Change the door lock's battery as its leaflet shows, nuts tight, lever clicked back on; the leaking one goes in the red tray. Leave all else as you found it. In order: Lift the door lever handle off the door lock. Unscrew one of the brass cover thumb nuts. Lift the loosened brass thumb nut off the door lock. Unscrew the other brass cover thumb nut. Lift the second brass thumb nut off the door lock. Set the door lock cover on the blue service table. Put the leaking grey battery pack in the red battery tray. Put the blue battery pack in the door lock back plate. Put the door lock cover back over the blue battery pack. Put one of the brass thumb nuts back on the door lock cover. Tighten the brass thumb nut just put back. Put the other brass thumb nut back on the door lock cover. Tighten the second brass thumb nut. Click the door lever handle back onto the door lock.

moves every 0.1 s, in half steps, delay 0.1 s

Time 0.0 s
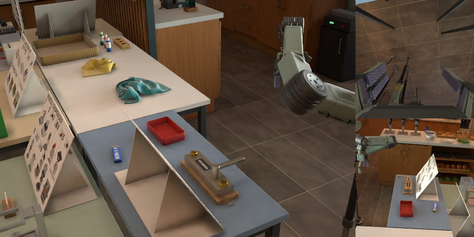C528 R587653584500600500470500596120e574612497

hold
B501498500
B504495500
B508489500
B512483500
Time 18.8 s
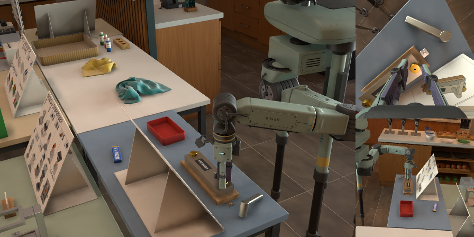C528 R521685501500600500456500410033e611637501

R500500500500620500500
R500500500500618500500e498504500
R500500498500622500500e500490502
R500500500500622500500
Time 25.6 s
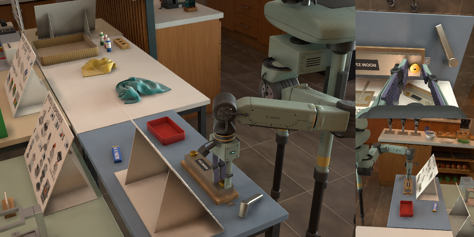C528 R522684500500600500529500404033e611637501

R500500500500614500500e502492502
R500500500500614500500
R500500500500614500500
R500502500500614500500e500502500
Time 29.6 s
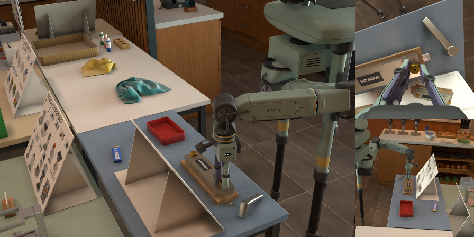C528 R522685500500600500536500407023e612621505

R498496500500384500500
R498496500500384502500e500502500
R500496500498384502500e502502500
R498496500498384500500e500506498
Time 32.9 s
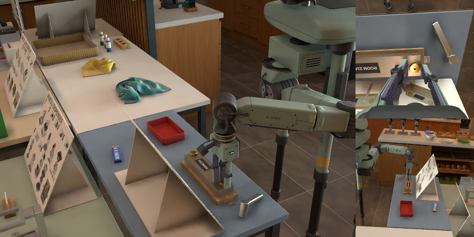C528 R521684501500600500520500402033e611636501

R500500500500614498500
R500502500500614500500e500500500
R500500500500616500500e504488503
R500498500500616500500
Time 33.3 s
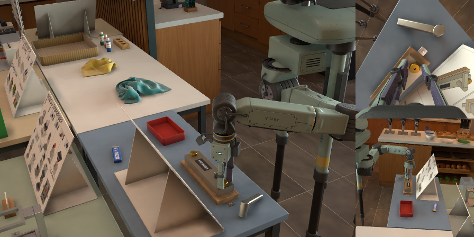C528 R522684500500600500440500420033e611636501

R500500500500614500500
R500502500500614500500e502494502
R500500502500616500500e501484504
R500498500500616500500
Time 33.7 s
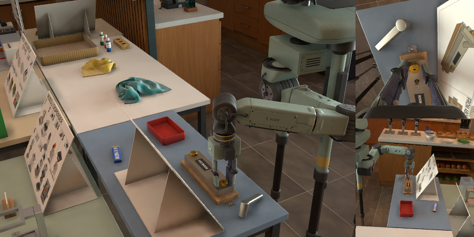C528 R522684501500600500400500491033e611636501

R500500500500614500500e500500500
R500502500500612500500e502488502
R500500500500598500500
R500500500500578500500
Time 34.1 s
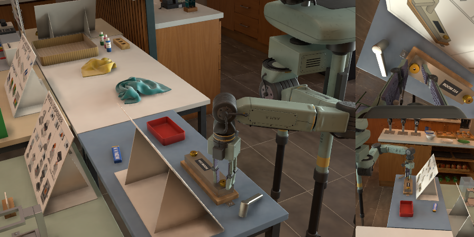C528 R521684501500600500425500567033e611636501

R500500500500544500500
R500500500500516500500
hold
hold
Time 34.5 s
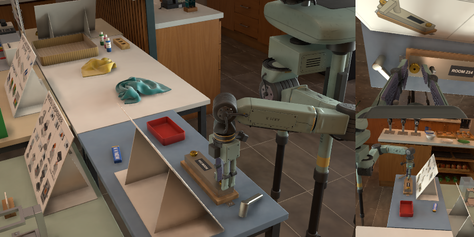C528 R521684501500600500447500585033e611638501

R500500500500500500483
hold
hold
hold
hold
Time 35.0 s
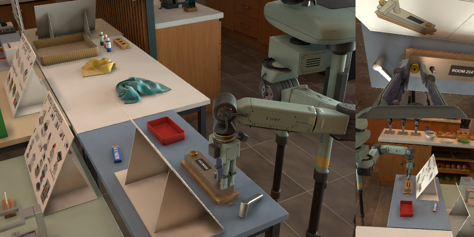C528 R522684500500600500447500585024e611638501

hold
hold
hold
R500500500500494500500
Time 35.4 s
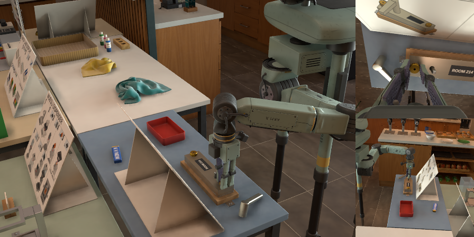C528 R522684501500600500447500585023e611638501

R500500500500464500500
R500500500500430500500
R500500500500404500500
R500500500500392500500
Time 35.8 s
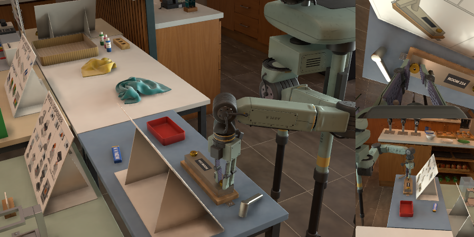C528 R522684500500600500415500553023e611635501

R500500500500388500500
R500498500500384500500
R500498500500386500500
R500498500500384500500
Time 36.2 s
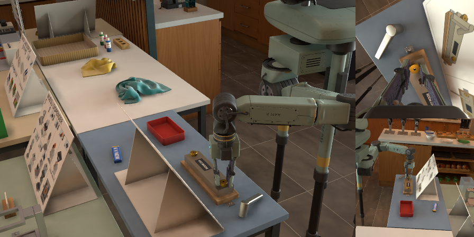C528 R522684500500600500404500474023e612628503

R500498500500386500500
R500498502500384500500e500456514
R500498502500384500500e500462512
R500498502500386500500e500492502
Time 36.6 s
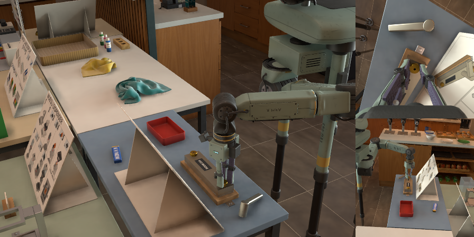C528 R522684500500600500455500411023e612621505

R500498500500384500500
R500496500500386502500e500504500
R500496500500386502500e502504500
R498496500500386500500e500506498
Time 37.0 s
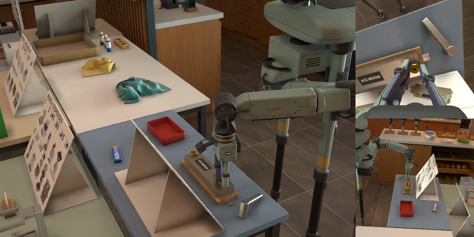C528 R522684500500600500536500407023e612621505

R498496502500384500500e498504498
R498496500500384502500e500496502
R498496500500386502500e500502500
R498496500500384500500
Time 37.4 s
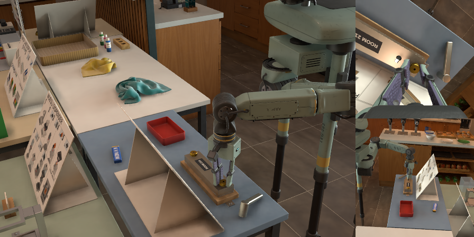C528 R522684501500600500594500466023e612621505

R498496500500386500500e500496500
R500496500498384500500e500498500
R500494500498388500500e500496502
R500494500498388500500e500506498
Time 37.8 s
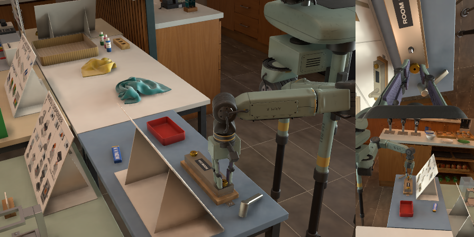C528 R522684501500600500588500547023e612620506

R500494500500404502500
R500494500500424502500
R500494500500456500500
hold
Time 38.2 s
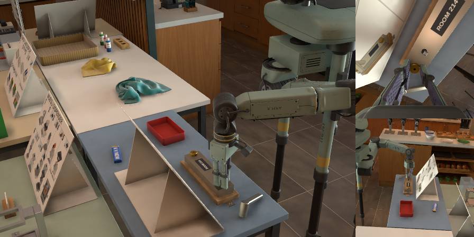C528 R522684501500600500551500586023e612619506

R500494500500496500500
hold
hold
R500494500498500500510
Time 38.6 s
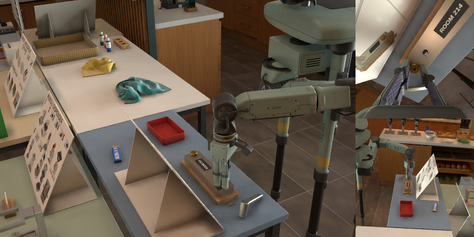C528 R522684501500600500549500587023e612619506

hold
R500496500500500500500
R500502500
R500502500500506500500
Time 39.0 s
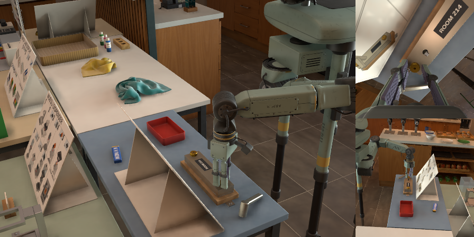C528 R521683500500600500549500587033e612618506

R500500500500536500500
R500500500500570500500
R500502500500596500500
R500502500500608500500e500542486
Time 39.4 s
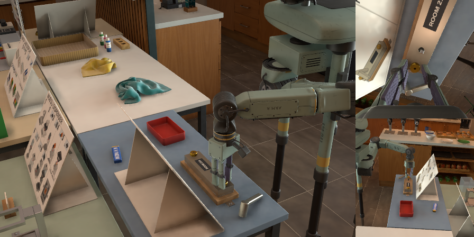C528 R521683500500600500582501558033e612622505

R500502500500614498500
R500502500500614498500
R500500502500612500500
R500500500500616500500
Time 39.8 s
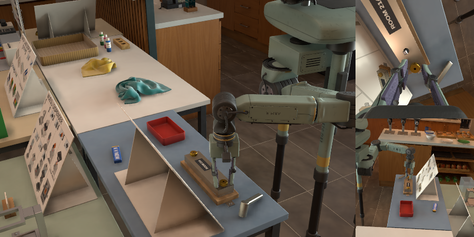C528 R521684501500600500598500478033e612630502

R500502500500614500500
R500502500500616500500
R500502500498614500500
R500500500500616500500e500502500
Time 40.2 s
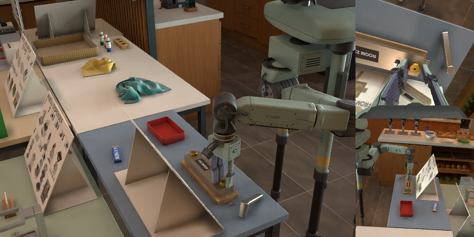C528 R521684501500600500549500413033e611636501

R500500500500614500500
R500500500500612500500
R500502500500616500500e498510498
R500502500500616500500e502488502
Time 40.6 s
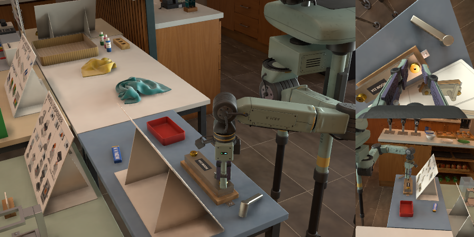C528 R521684501500600500468500405033e611638501

R500500500498614500500
R500500500500616500500
R500502500500616500500e500494502
R500502500500616500500e501484504
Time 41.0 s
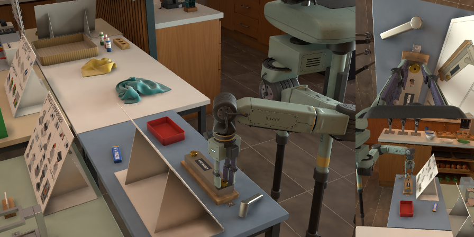C528 R521684501500600500408500461033e611637501

R500500500498614500500
R500500500500616500500e496512497
R500500500500614498500e500492500
R500500500500614498500
